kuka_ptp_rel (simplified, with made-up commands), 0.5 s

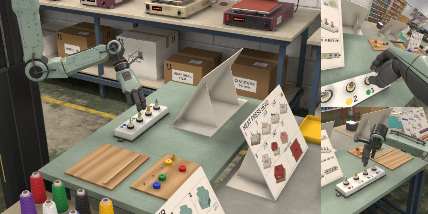R joints -41 -6 113 -34 -89 79, 467 194 118, 13 16 -98, 78 -63 0, 22, tips 19 35 149, 31 77 150, 9 77 150, -13 48 80. Torso joints 836. Base. Camera 1587 -1248 988, -52 74 -43, 82 57 -2

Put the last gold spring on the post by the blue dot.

PTP_REL {A1 16.59, A2 6.52, A3 -2.23, A4 10.77, A5 6.91, A6 -28.58}
